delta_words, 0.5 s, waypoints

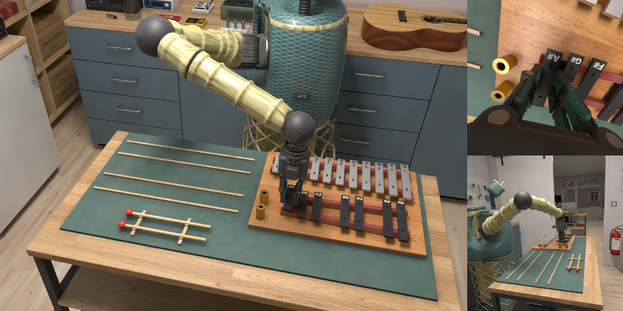R 169 891 972, -1 100 0, 97 1 -22, 23. Base. Camera 977, 0 61 79, 100 -1 0

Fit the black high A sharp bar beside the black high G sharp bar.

R right 1 down 16 close 9 B500500500
